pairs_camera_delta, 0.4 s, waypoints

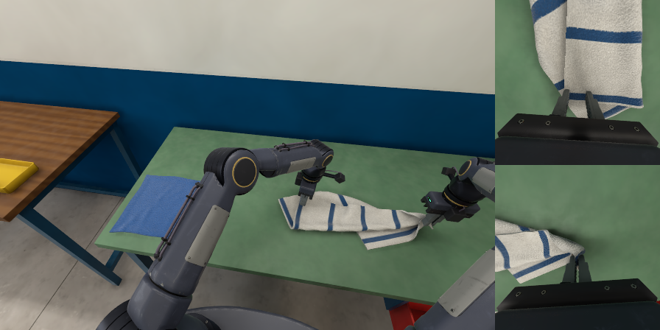R 572 179 683, 1 70 71, 99 11 -12, 4. L 210 124 803, 0 71 71, -38 66 -65, 31. Base. Camera 1501, 0 -70 -71

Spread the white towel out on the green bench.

R: position x=+0 y=+0 z=-1 rotation rx=+0.0 ry=+0.0 rz=-0.1 grip=-4 | L: position x=+0 y=+5 z=+5 grip=-10
